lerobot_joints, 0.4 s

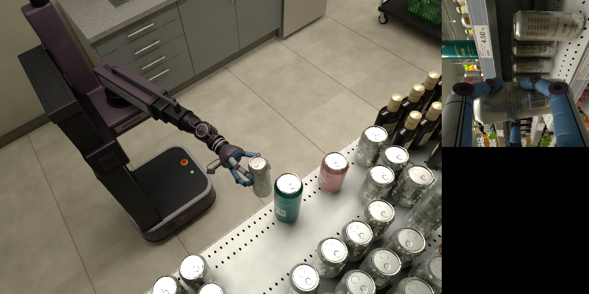R joints 75 31 63 -65 -10 -85, 212 -760 1145, 10 -99 -8, 49 11 -86, 59, tips 0 -32 145, 21 6 142, -50 31 147. Torso joints 684. Camera -87 -1208 2094, 24 53 -81, 81 -57 -13
{"j1.pos": 75.0, "j2.pos": 30.6, "j3.pos": 62.9, "j4.pos": -64.9, "j5.pos": -10.3, "j6.pos": -84.9, "grip.pos": 42, "thumb_x.pos": 0.0, "thumb_y.pos": -32.0, "thumb_z.pos": 144.6, "index_x.pos": 21.2, "index_y.pos": 5.7, "index_z.pos": 142.1, "middle_x.pos": -50.4, "middle_y.pos": 30.6, "middle_z.pos": 146.6, "t1.pos": 683.8}

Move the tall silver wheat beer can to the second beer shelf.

{"j1.pos": 75.0, "j2.pos": 30.8, "j3.pos": 63.1, "j4.pos": -67.6, "j5.pos": -10.1, "j6.pos": -82.3, "grip.pos": 31, "thumb_x.pos": 0.0, "thumb_y.pos": -25.3, "thumb_z.pos": 142.0, "index_x.pos": 8.4, "index_y.pos": 7.4, "index_z.pos": 138.1, "middle_x.pos": -23.8, "middle_y.pos": 9.7, "middle_z.pos": 142.7, "t1.pos": 636.9}
